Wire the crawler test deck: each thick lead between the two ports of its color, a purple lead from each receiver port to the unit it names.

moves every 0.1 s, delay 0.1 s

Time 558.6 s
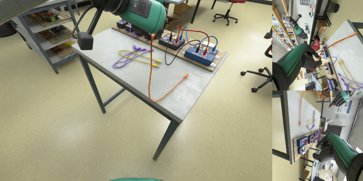C551 R599547343513564575401500517013t515527624i515567625m506543574r490540566l479539559e625531223 L507546341524571567406500533000t516464625i516442627m506455563r490457556l478458551e400533288 E500540

hold
L500499500
hold
hold
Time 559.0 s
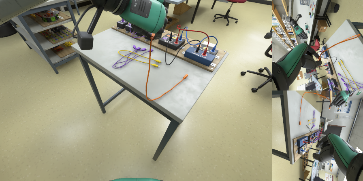C551 R599547343513564575401500517013t515527624i515567625m506543574r490540566l479539559e625531223 L507546341524570567406500533000t515464625i516442627m506455563r490457556l478458551e400533288 E500540

hold
hold
hold
R493504501
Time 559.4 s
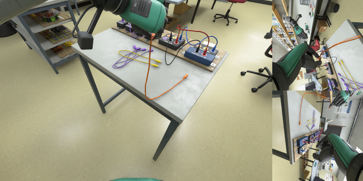C551 R599547343513564575401500517013t515527624i515567625m506543574r490540566l479539559e625531223 L507546341524570567406500533000t515464625i516442627m506455563r490457556l478458551e400533288 E500540

R486509503500501500500
R476517505501503500500
R470521506501506500500
R463525506502509500500 Lt499490496
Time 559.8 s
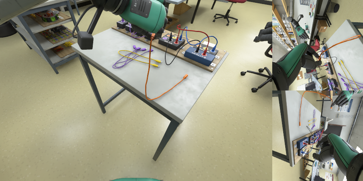C551 R593552344515564575402500519013t515527624i515567625m506543574r490540566l479539559e625531224 L507546341524570567406500533000t515464625i516442627m506455563r490457556l478458551e400533288 E500540

R460527507503512500500
R458528507503513500500
R459526508503514500500
R460525508504514500500
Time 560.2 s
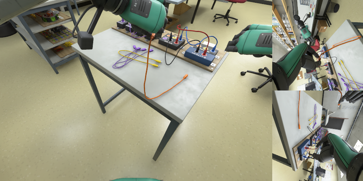C551 R577562347527562574406499535013t515527624i515567625m506543574r490540566l479539559e625531228 L507546341524570567406500533000t513464624i516442627m506455563r490457556l478458551e400533288 E500540

R458528508504515500500
R455532509504517501500
R455535510505517501500 Lt503490497
R460540509505514501500e481530552
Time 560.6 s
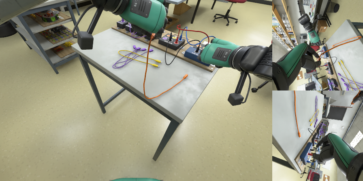C551 R561574350542559569416497554013t515527624i515567625m506543574r490540566l479539559e623537243 L507546341523570567406500533000t512464624i516442627m506455563r490457556l478458551e400533288 E500540

R469542507503510500500
R480538505
R489532502
R495523500
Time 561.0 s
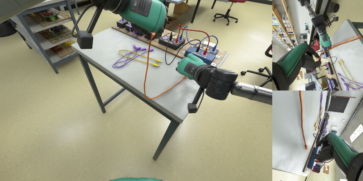C551 R550590352550557565423495563013t515527624i515567625m506543574r490540566l479539559e616548259 L507546341524570567406500533000t513464624i516442627m506455563r490457556l478458551e400533288 E500540

R497514500
R499506500
hold
hold
